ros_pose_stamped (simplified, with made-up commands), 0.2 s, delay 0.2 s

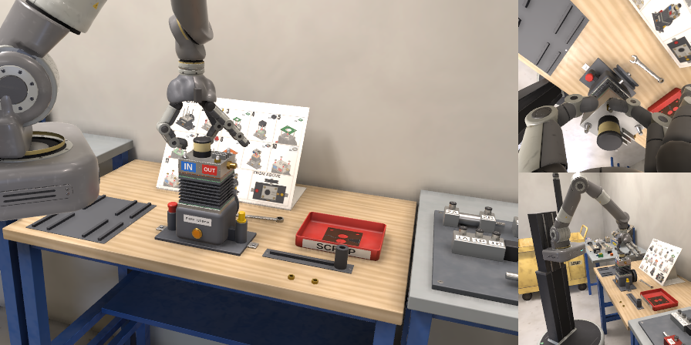R 433 276 995, 0 0 -100, 100 -8 0, 16, tips 0 -22 158, 30 125 157, 0 17 159, -30 125 157. Base. Camera 45 -879 1354, 42 85 -33, 90 -43 4
pose: {position: {x: 0.4326, y: 0.2758, z: 0.9953}, orientation: {x: -0.733, y: -0.680, z: -0.002, w: 0.001}}
gripper: {position: 0.0159}
thumb: {thumb_x: 0.0000, thumb_y: -0.0221, thumb_z: 0.1579}
index: {index_x: 0.0303, index_y: 0.1248, index_z: 0.1567}
middle: {middle_x: 0.0000, middle_y: 0.0171, middle_z: 0.1591}
ring: {ring_x: -0.0303, ring_y: 0.1246, ring_z: 0.1570}
base: {forward: 0.0000, left: 0.0000, turn_left: 0.000}

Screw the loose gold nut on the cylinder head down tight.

pose: {position: {x: 0.4423, y: 0.2618, z: 0.9952}, orientation: {x: -0.736, y: -0.677, z: -0.005, w: -0.008}}
gripper: {position: 0.0200}
thumb: {thumb_x: 0.0000, thumb_y: -0.0218, thumb_z: 0.1578}
index: {index_x: 0.0303, index_y: 0.1246, index_z: 0.1573}
middle: {middle_x: 0.0000, middle_y: 0.0207, middle_z: 0.1605}
base: {forward: -0.0002, left: 0.0000, turn_left: 0.001}
